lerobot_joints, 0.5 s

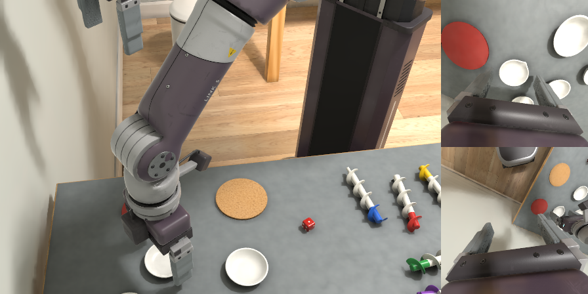R joints -13 27 29 86 0 39 13, 470 -95 269, 0 0 -100, 0 100 0, 94. L joints -7 89 6 43 0 43 1, 581 130 36, -1 0 -100, 10 99 0, 86. Torso joints 835. Camera 789 466 647, -49 -51 -71, -72 70 0
{"right_j1.pos": -13.0, "right_j2.pos": 26.7, "right_j3.pos": 28.5, "right_j4.pos": 85.8, "right_j5.pos": -0.1, "right_j6.pos": 39.0, "right_j7.pos": 13.0, "right_grip.pos": 100, "left_j1.pos": -6.5, "left_j2.pos": 88.5, "left_j3.pos": 5.8, "left_j4.pos": 43.0, "left_j5.pos": 0.0, "left_j6.pos": 42.9, "left_j7.pos": 0.7, "left_grip.pos": 91, "t1.pos": 835.2}

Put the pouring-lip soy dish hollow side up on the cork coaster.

{"right_j1.pos": -13.0, "right_j2.pos": 26.7, "right_j3.pos": 28.5, "right_j4.pos": 85.8, "right_j5.pos": -0.1, "right_j6.pos": 38.9, "right_j7.pos": 13.0, "right_grip.pos": 100, "left_j1.pos": -6.5, "left_j2.pos": 93.8, "left_j3.pos": 4.2, "left_j4.pos": 38.5, "left_j5.pos": 0.5, "left_j6.pos": 43.3, "left_j7.pos": -0.1, "left_grip.pos": 91, "t1.pos": 835.2}
